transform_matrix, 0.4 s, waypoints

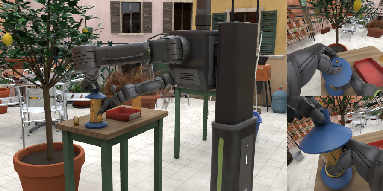R 567 157 73, 26 72 -64, 94 -34 0, 52, tips 13 8 104, 18 72 106, 3 73 105, -10 70 102, -23 68 92. L 567 161 191, 11 -63 -77, -98 -18 0, 23, tips 12 -22 104, 20 -56 106, 6 -58 105, -8 -33 52, -17 -33 47. Base. Camera -669 1188 448, 65 -74 -18, -75 -66 0
right matrix: 0.216 0.940 0.263 0.567 0.606 -0.341 0.719 0.157 0.766 0.004 -0.643 0.073; gripper: 0.052; thumb: 0.013 0.008 0.104; index: 0.018 0.072 0.106; middle: 0.003 0.073 0.105; ring: -0.010 0.070 0.102; little: -0.023 0.068 0.092
left matrix: 0.137 -0.984 0.113 0.567 -0.753 -0.177 -0.633 0.161 0.643 0.001 -0.766 0.191; gripper: 0.023; thumb: 0.012 -0.022 0.104; index: 0.020 -0.056 0.106; middle: 0.006 -0.058 0.105; ring: -0.008 -0.033 0.052; little: -0.017 -0.033 0.047
base: 0.000 0.000 0.000

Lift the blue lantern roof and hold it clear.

right matrix: 0.217 0.940 0.263 0.567 0.605 -0.341 0.720 0.157 0.766 0.003 -0.643 0.072; gripper: 0.037; thumb: 0.013 0.026 0.102; index: 0.017 0.064 0.105; middle: 0.004 0.068 0.104; ring: -0.009 0.068 0.102
left matrix: 0.135 -0.984 0.113 0.574 -0.754 -0.176 -0.633 0.165 0.643 0.001 -0.766 0.256; gripper: 0.008; thumb: 0.014 -0.035 0.101; index: 0.019 -0.050 0.104; middle: 0.005 -0.051 0.103; ring: -0.008 -0.033 0.049; little: -0.017 -0.033 0.044
